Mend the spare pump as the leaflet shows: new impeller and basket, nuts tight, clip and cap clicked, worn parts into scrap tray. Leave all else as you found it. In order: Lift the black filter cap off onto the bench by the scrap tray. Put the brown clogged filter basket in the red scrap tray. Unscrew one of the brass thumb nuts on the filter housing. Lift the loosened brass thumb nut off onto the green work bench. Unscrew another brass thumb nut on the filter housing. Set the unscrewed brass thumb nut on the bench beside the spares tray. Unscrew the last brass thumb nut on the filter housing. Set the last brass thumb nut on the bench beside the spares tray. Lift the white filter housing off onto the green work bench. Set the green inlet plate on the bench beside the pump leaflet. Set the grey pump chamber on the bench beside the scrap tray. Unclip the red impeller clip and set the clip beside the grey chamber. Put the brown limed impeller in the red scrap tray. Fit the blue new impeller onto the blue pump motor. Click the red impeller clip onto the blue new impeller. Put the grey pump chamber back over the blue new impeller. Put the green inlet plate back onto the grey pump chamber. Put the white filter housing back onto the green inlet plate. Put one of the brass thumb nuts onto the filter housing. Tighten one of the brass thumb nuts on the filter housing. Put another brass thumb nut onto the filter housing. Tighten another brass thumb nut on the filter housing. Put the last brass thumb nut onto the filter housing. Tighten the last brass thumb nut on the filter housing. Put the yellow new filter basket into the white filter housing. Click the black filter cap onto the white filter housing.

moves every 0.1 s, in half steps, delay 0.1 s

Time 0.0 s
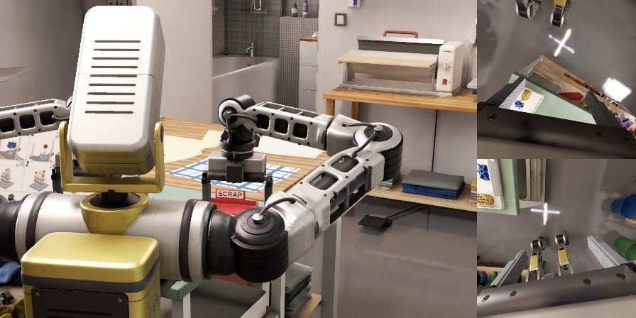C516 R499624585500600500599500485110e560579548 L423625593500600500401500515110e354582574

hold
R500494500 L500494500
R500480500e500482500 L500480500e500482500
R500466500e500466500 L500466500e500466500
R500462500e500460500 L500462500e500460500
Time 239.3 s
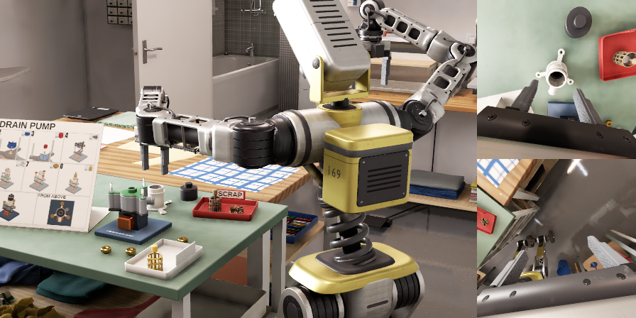C516 R595587758500600500588500548110e649564724 L440649738500600500579500439066e449597666

L500548500
L500534500
L500518500
hold
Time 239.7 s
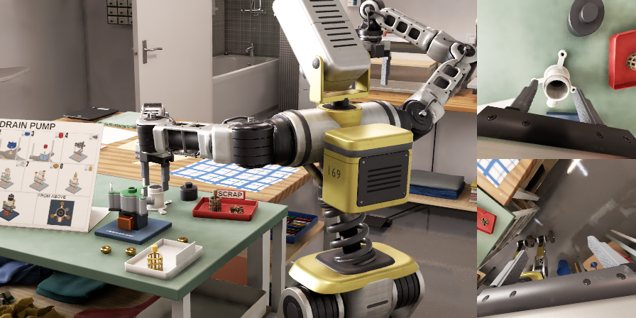C516 R595587758500600500588500548110e649564724 L440660738500600500579500439066e450602666

hold
L500500500500500500460
L500500500500500500460
L500500500500500500460
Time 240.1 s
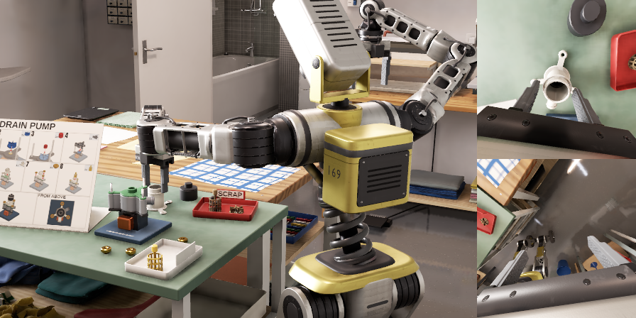C516 R595587758500600500588500548110e649564724 L440660738500600500579500439047e450602666

L500500500500500500490
L500496500500500500490
L500478500500500500490
L500454500
L500434500
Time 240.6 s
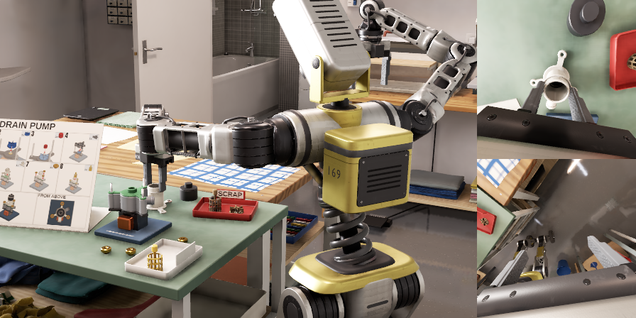C516 R594587758500600500588500548110e649564724 L440659738500600500579500439045e450601666

L500424500
L500418500
L500418500
L500420500
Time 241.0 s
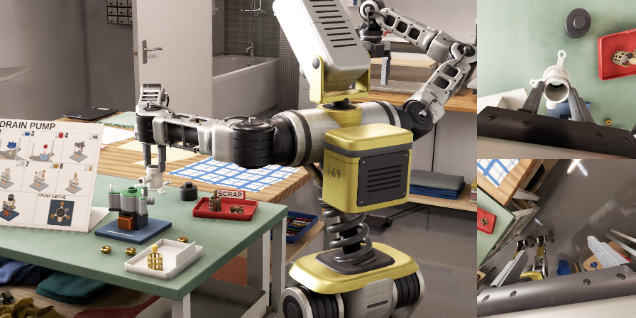C516 R595587758500600500588500548110e649564724 L440643738500600500579500439045e449594666

L500426496
L495436473500496500500
L489448446500492500500
L482466418500490500500
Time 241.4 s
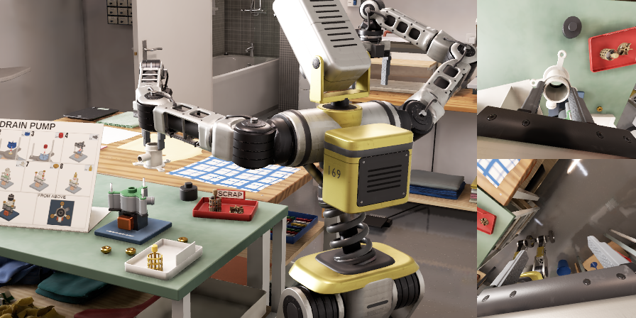C516 R595588758500600500588500548110e649564724 L440627736500600500580500440045e449586665

L478480400500490500500e446496406
L477486393498490499500e453498397
L477486393498490499500
L478484396498490499500
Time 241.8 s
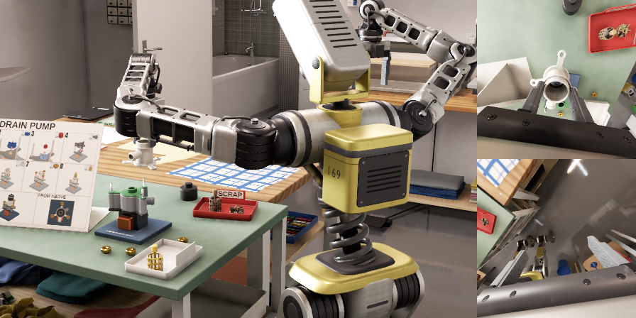C516 R594588758500600500588500548110e649565724 L435621715499600501584501446045e438585646

L478488400498490499500
L482504422499490497500
L490516448499492497500
L494514475498496499500
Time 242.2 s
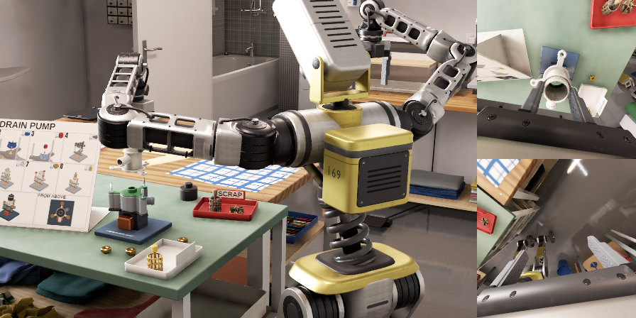C516 R595587758500600500588500548110e649565724 L431619695500600501588501452045e433587626

L499506493
hold
L500500500
L500502500
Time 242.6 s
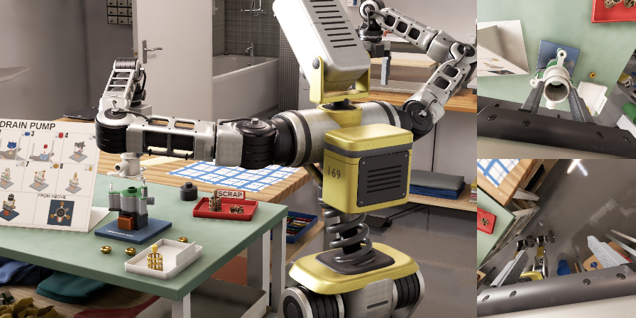C516 R595587758500600500588500548110e649565724 L430621692500600500589500454045e433588623

L500518500
L500534500
L498532499
L500524500
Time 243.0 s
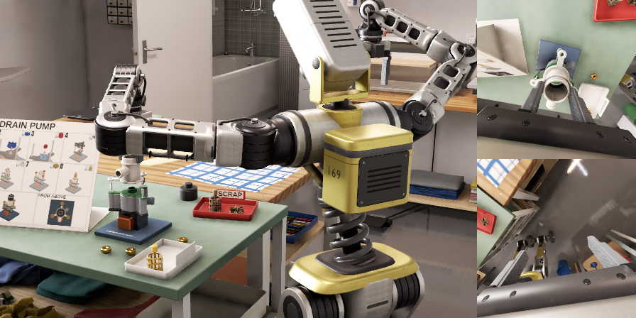C516 R595587758500600500588500548110e649565724 L430626692500600500589500454045e433589622

L500520500502500501500
L500524500
L500522500
L500518500
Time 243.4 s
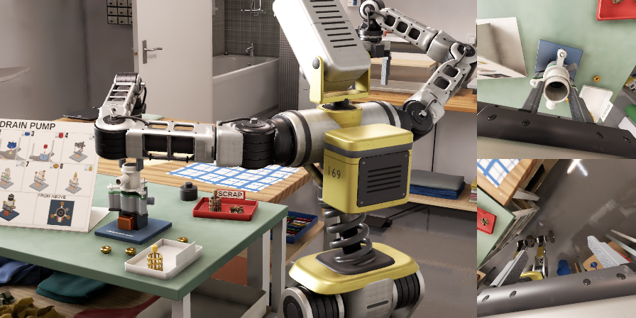C516 R595587758500600500588500548110e649565724 L430631692500600500589500454045e433591621

L500510500
hold
hold
L500500500500500500516
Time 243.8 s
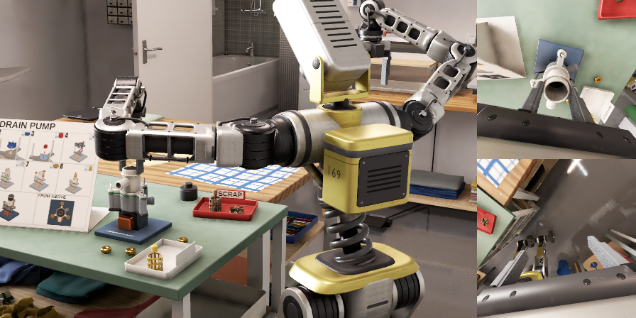C516 R595587758500600500588500548110e649565724 L430632692500600500589500454045e433592621

hold
hold
hold
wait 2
L500470500
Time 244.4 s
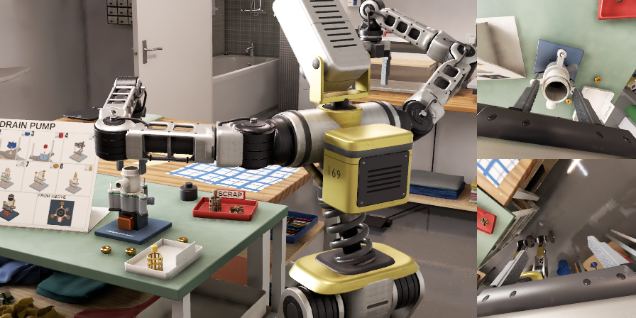C516 R595587758500600500588500548110e649565724 L430632692500600500589500454061e433592621

L500444500
L500458500
hold
L500500500
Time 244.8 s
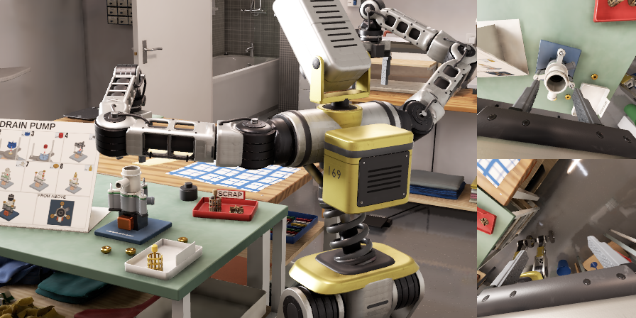C516 R595587758500600500588500548110e649565724 L430625692500600500589500454061e433590622

hold
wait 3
L502500501
hold
hold
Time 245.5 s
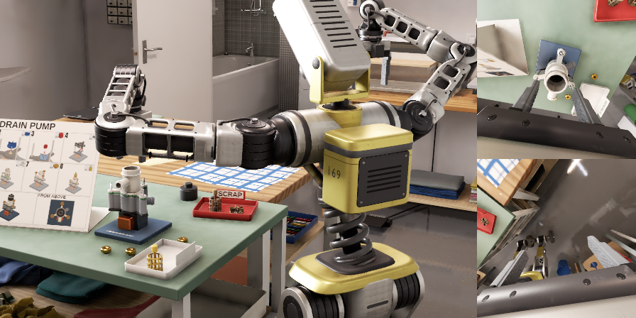C516 R595587758500600500588500548110e649565724 L430625692500600500589500454061e433590622

hold
B500500505
B500500519
R498500499 B500500537
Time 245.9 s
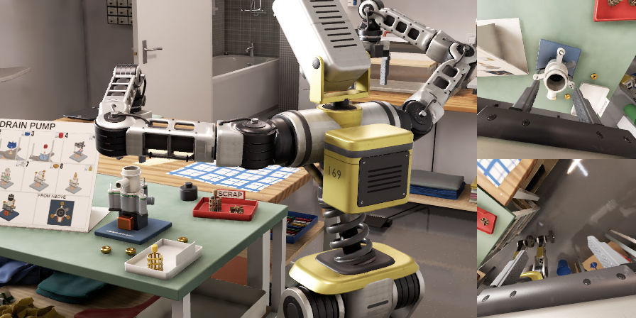C516 R593587759500600500587500549110e649565725 L430625690500600500589500455061e433590621

L496502498 B500500551
R496500500 L497500496 B500500557
L499500497 B500500556
B500500547
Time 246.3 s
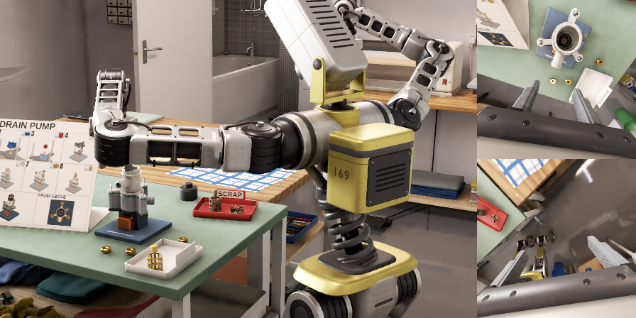C516 R573587762500600500579500562110e635564736 L423625669500600500595500469061e436590603

B500500531
R502500501 L501500503
R504500500 L502500505
hold
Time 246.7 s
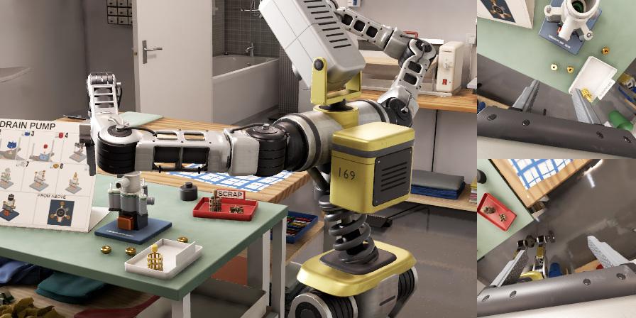C516 R563587762500600500574500568110e625564743 L421625658500600501597500477061e440590591

hold
hold
L499518497500476500483
L497540496500452500500
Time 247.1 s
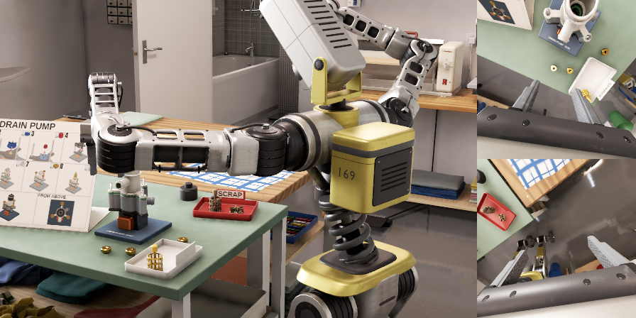C516 R564587762500600500574500567110e626565742 L421625659500600500598500479060e440590592

L493560492500444500500
L491572491500444500500
L491580491500442500500
L493578492500442500500
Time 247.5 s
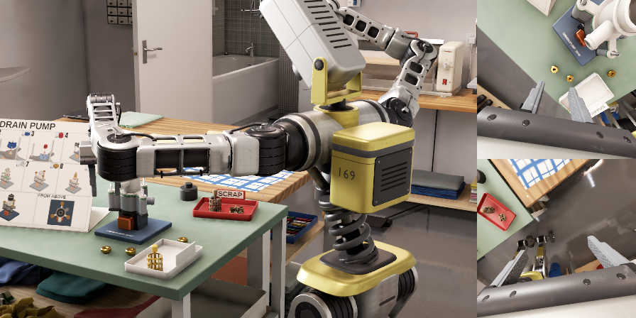C516 R564587762500600500574500567110e626565742 L419639657500600500598500521044e440594589

L495564493500444500500
L495546493500448500500
L497524496500468500500
hold
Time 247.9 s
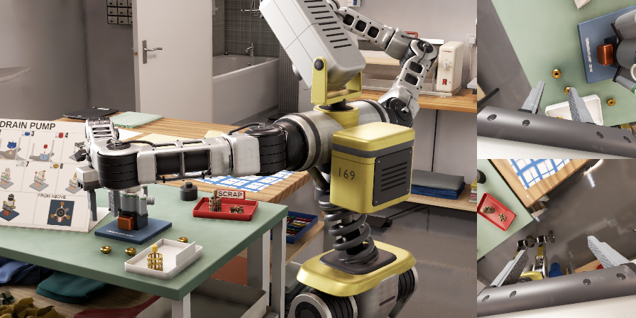C516 R564587762500600500574500567110e626565742 L418652656500600500582500557044e441598587

L500500500
L500500500500500500500
hold
L500504500
L501528503
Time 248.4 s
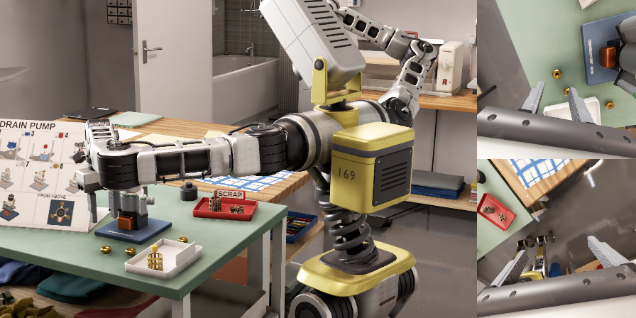C516 R564587762500600500574500567110e626565742 L418652656500600500581500559044e441598587

L501554503
L500574500
L500578500
L500566500e500510504
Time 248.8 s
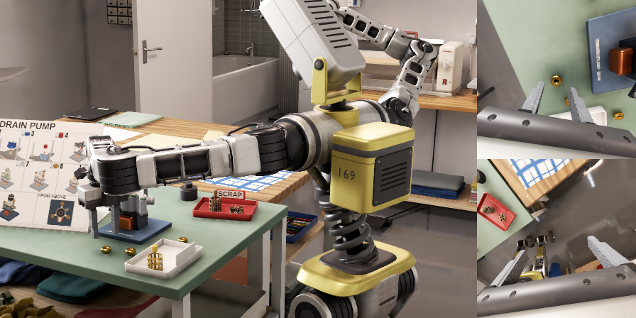C516 R564587762500600500574500567110e626565742 L418665656500600500581500559044e441601588

L500548500e499506506
L500524500
hold
hold
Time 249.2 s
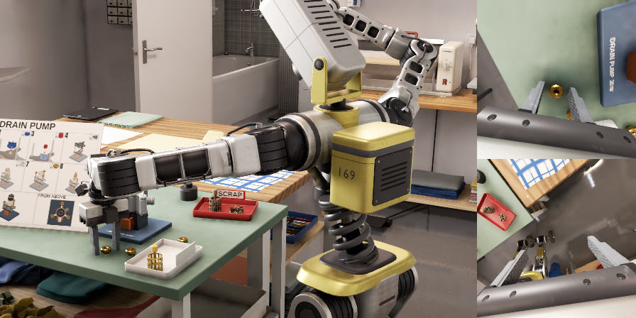C516 R564587762500600500574500567110e626564742 L418673656500600500581500559044e441603589

L500498500500500500460
L500500500500500500460
L500500500500500500474
hold
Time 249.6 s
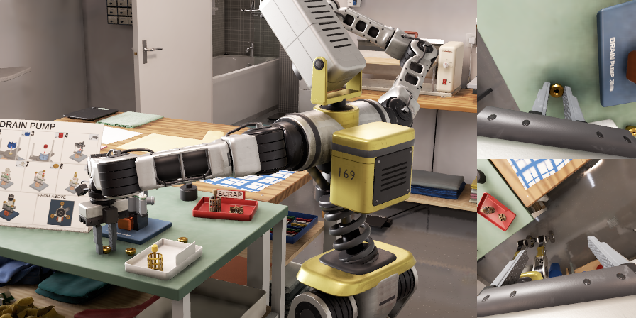C516 R564587762500600500574500567110e626565742 L418673656500600500581500559025e441603589

L500496500
L500480500
L499460502
L499442502
L500432500500500500500
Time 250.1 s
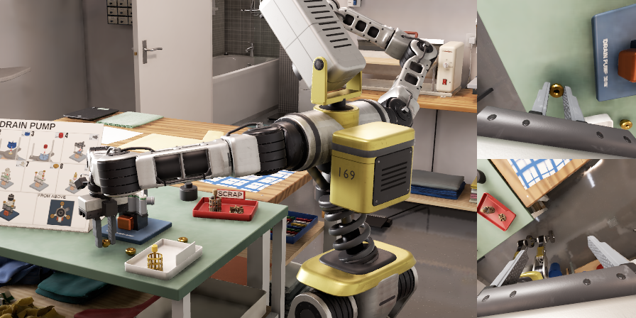C516 R564587762500600500574500567110e626565742 L418667656500600500581500559025e441602588

L501430498
L500430500500494500500
L502426505500464500500
L505422512500432500500
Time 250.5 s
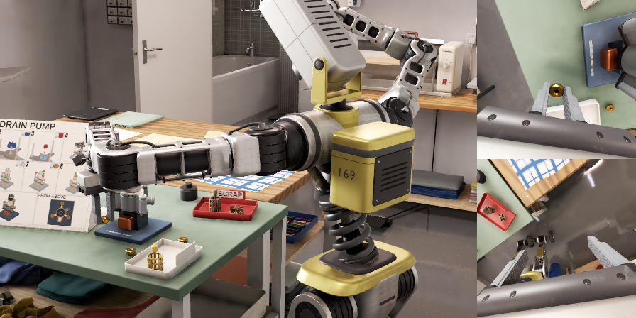C516 R564587762500600500574500567110e626565742 L418652656500600500577500563025e441598587

L509414522500420500500
L513412533498416499500
L522426555498416499500e491472556
L527444576500416500500e492470572
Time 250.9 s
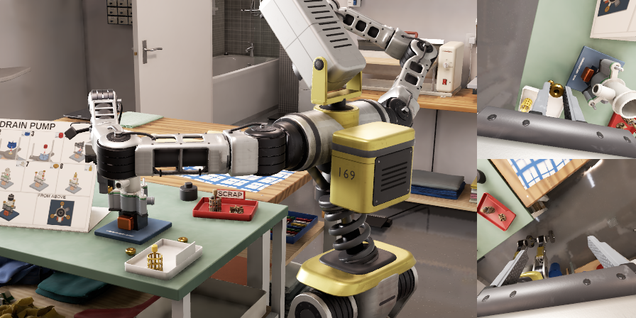C516 R564587762500600500574500567110e626564743 L420635660500600500535500594025e440594592

L533462587500416500500
L536476591500416500500
L536484594500416500500
L536488594500414500500
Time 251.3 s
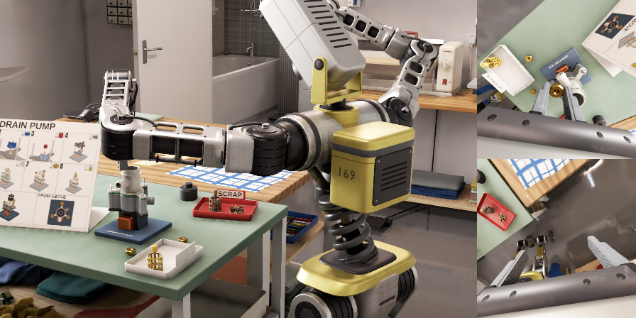C516 R564587762500600500574500567110e626564743 L428626681500600500465500594025e438588609

L536490591500414500500
L532492585501416503500
L525504566501416503500
L517518542502422501500
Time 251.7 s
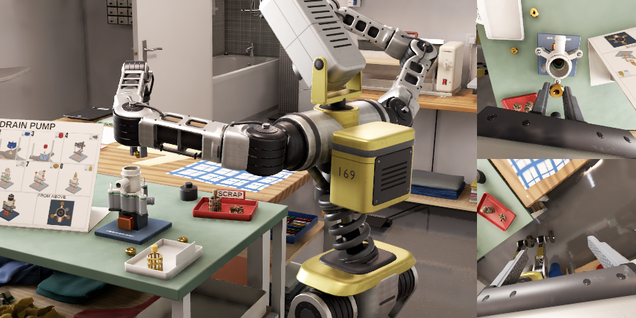C516 R564587762500600500574500567110e626564742 L435624700500600500416500554025e442586629

L508516520501452498500
L502506505501482498500
hold
hold
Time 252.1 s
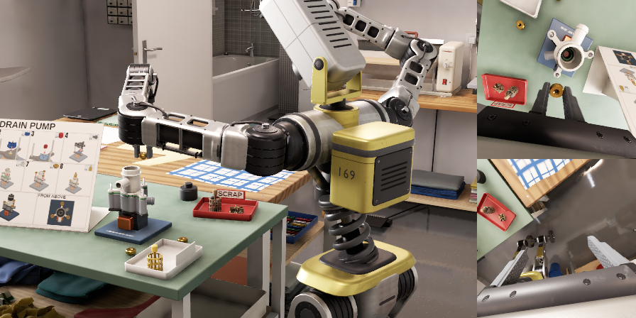C516 R564587762500600500574500567110e626564742 L437626704500600500404500526025e444587634

L498516499
L496536498499502502500
L498546499
L500546500500500500500
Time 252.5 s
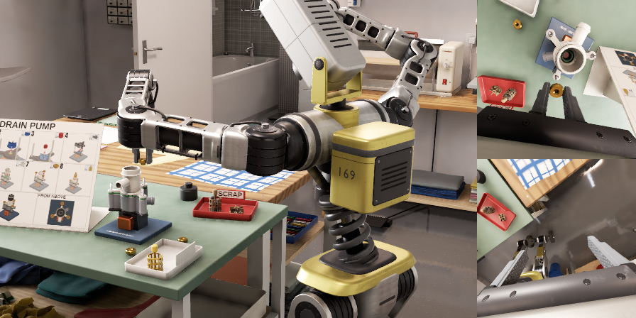C516 R564587762500600500574500567110e626564743 L436631704500600500404500527025e443588633

L500538500
L500528500
L500520500
L500518500
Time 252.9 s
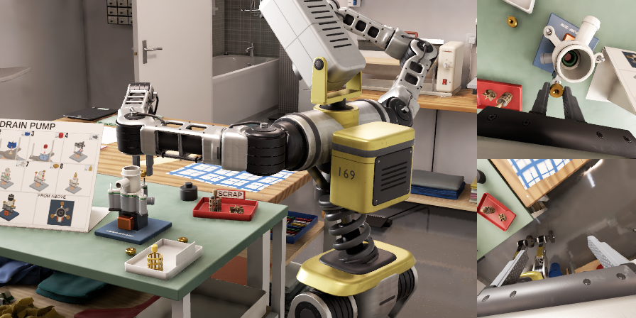C516 R564587762500600500574500567110e626564743 L436639704500600500404500527025e443592633

L500518500
L500520500
L500514500
hold
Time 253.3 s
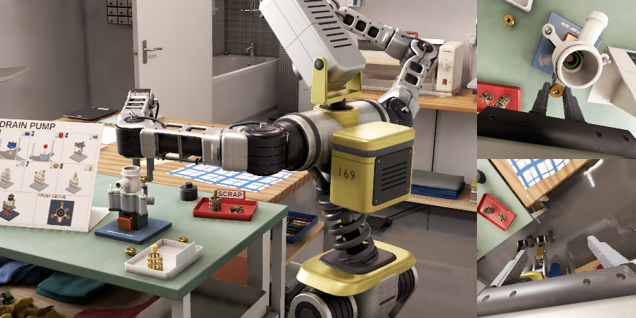C516 R564587762500600500574500567110e626564743 L437643704500600500404500527025e443594632

hold
L497502501497546501500
L498502499495592502500
L498502499493608501500
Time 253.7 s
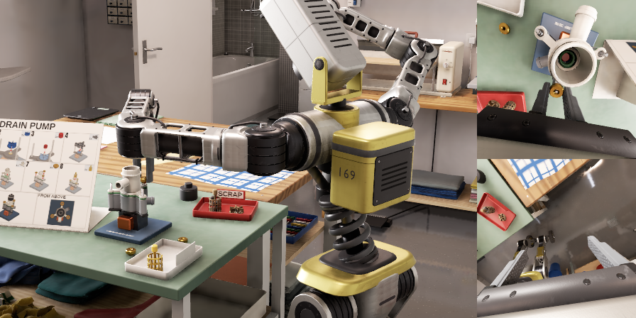C516 R564587762500600500574500567110e626564743 L437643704499600499412500548025e443594633

L498502499494610499500
L498502499495610497500
L498502499495610496500
L498502499495610496500
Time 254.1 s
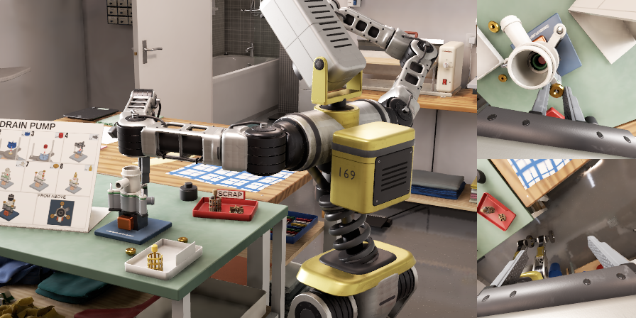C516 R564587762500600500574500567110e626564743 L437643704498600497476502597025e443594634

L498502499495608496500
L498502499495608497500
L498500499495610497500
L498500499495610497500
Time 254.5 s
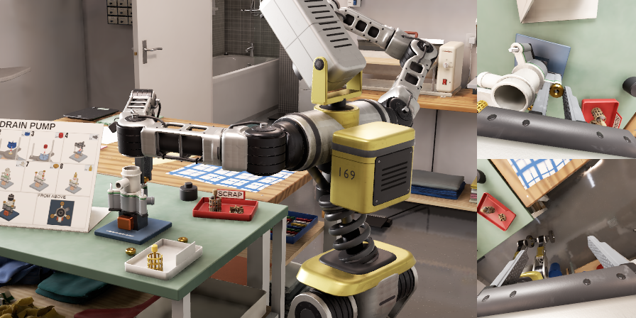C516 R564587762500600500574500567110e626564743 L437643704498600498555503583025e443594633

L498500499495608497500
L498500499495608497500
L498500499495610496500
L498500499497610496500
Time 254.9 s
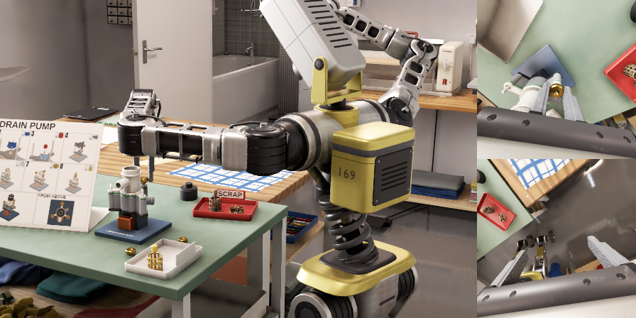C516 R564587762500600500574500567110e626564743 L437643704498600496599503516025e443594634

L498500499498610495500
L498500499498608495500
L498500499496608494500
L498500499496610494500
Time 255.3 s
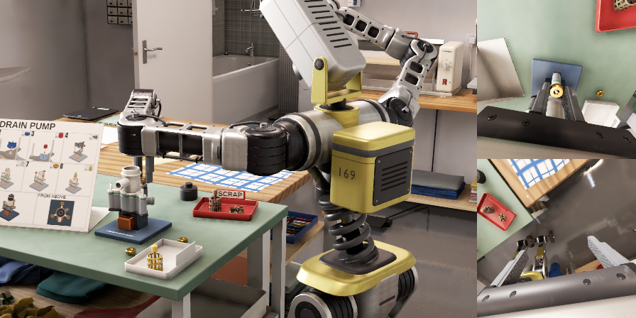C516 R564587762500600500574500567110e626564743 L437643704497600497578500438025e443594634

L498500499496610494500
L498500499496608494500
L498500499495608496500
L497500501495610496500
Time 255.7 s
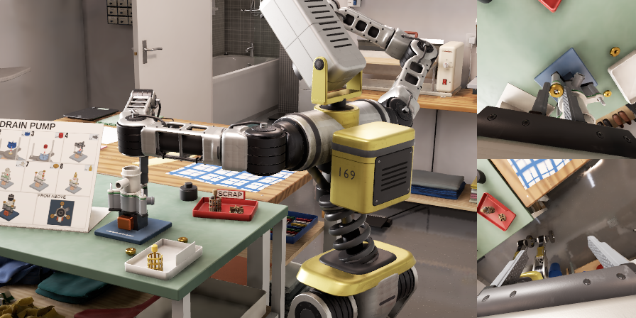C516 R564587762500600500574500567110e626564742 L437643704498600497508498400025e443594633

L497500501494610495500
L497500501493608496500
L497500501495608497500
L497500501496610498500
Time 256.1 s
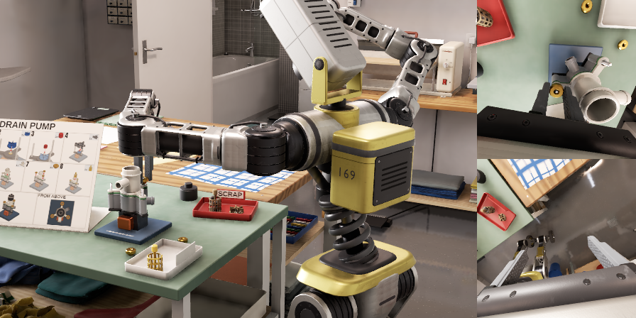C516 R564587762500600500574500567110e626564742 L437643704498600497432496427025e443594634

L497500501497602496500
L497500501498562499500
L497500501500522500510
L497500501500504500506
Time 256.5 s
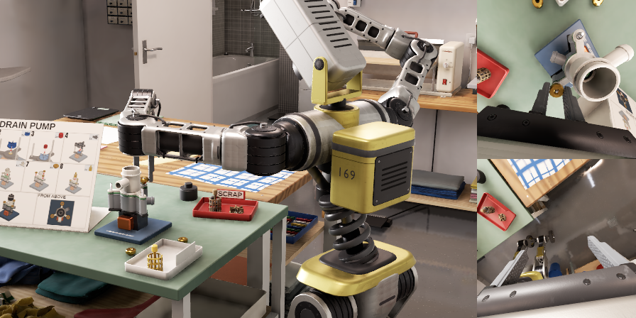C516 R564587762500600500574500567110e626564743 L437643704498600496403497478028e443593634

L500498500500496500500
L503484499499474502500e501486498
L501470498501448503500e501476503
L502476501503418504500e501486503
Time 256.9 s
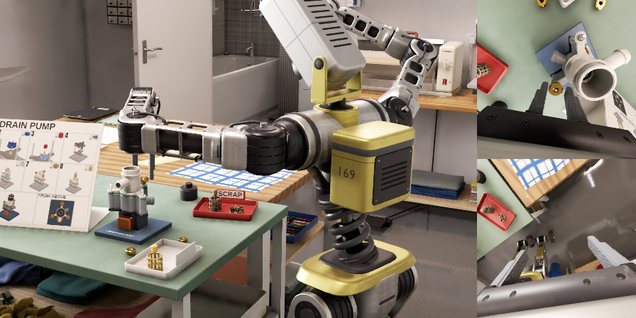C516 R564587762500600500574500567110e626564743 L436641704498600496406497465031e443592634

L501492503502396505500
L501500503502386505500
L502502501503384504500
L502500501503384504500
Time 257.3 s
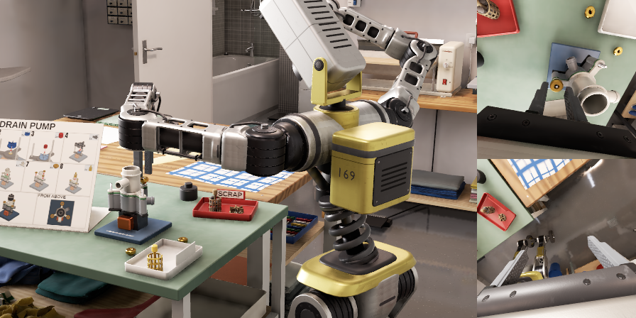C516 R564587762500600500574500567110e625565742 L436639704497600496458495409031e444591635

L500500500502384505500
L500500500502384505500
L500500500504384506500
L500500500504384506500
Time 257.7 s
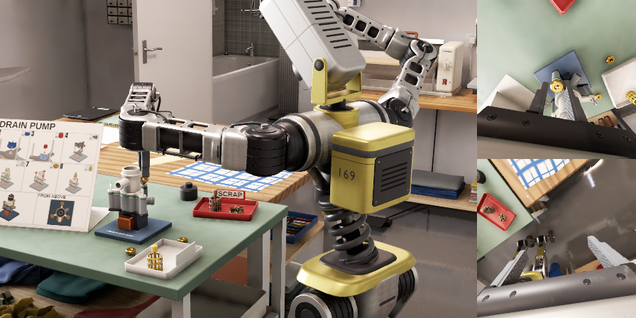C516 R564587762500600500574500567110e626565742 L437639704498600496543497410031e444591635

L500500500502384505500
L500500500503384504500
L500500500505386504500
L500500500502384505500
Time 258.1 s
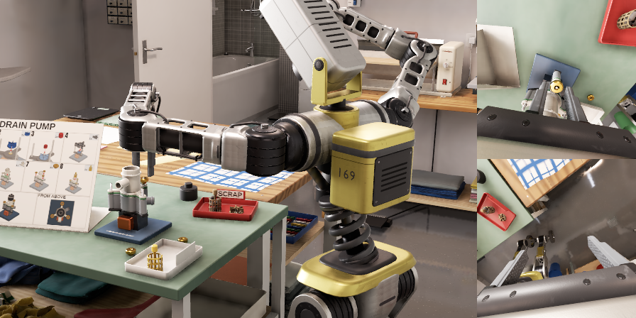C516 R564587762500600500574500567110e626565742 L437639704498600496597501476031e444591635

L500500500502384505500e501490503
L500500500502384505500
L500498500502384505500
L500500500502384505500
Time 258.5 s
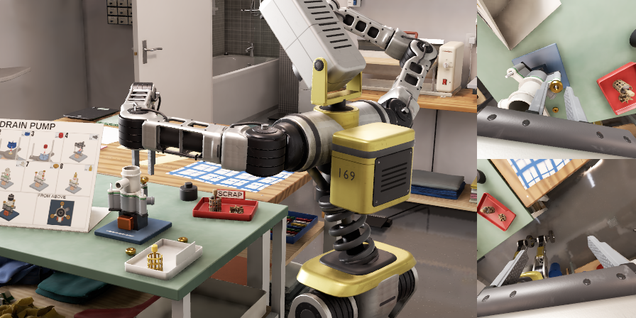C516 R564587762500600500574500567110e625565742 L437639704498600496581504559031e444590635

L500500500504384506500
L499500497504384506500
L497500496502384505500
L499502497503384504500
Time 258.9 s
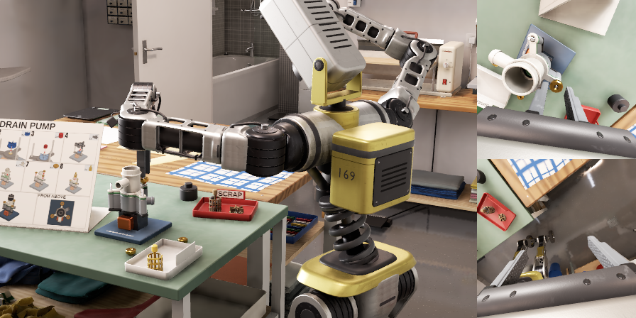C516 R564587762500600500574500567110e625565742 L436638704497600496506504600031e444590634

L500504500503384504500
L500516500502384505500
L500528500502392505500
L500522500501434503500
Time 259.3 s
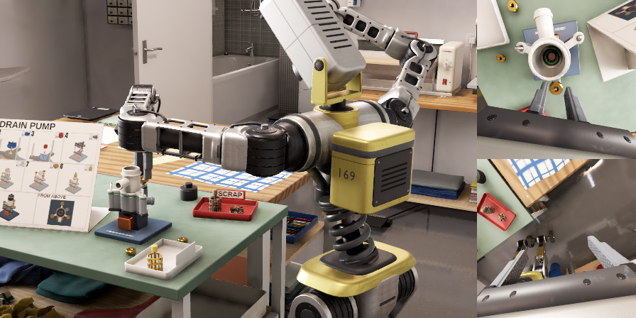C516 R564587762500600500574500567110e625565742 L436641704497600496428501569031e443591634

L498508499500476500500
hold
hold
L500500500500500500469
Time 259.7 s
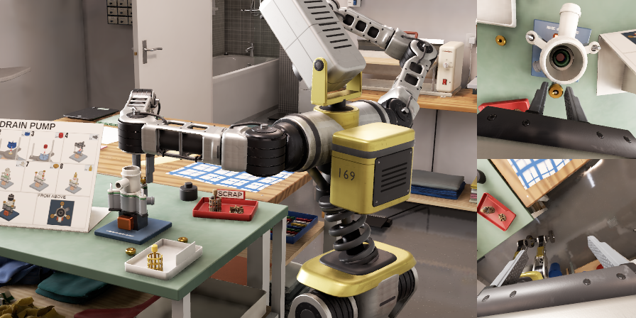C516 R564587762500600500574500567110e625565742 L436643704498600496415501553031e443592634

hold
hold
hold
L499500502502508501500
L499500502501548498500
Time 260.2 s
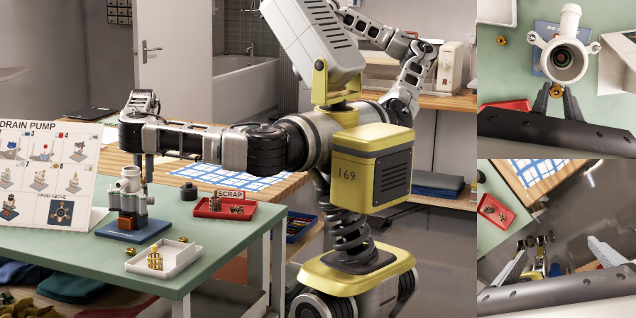C516 R564587762500600500574500567110e625565742 L436643704498600495415501553025e443592634

L501500503499590497500
L501500503498608495500
L501500503496612494500
L502500501496614494500
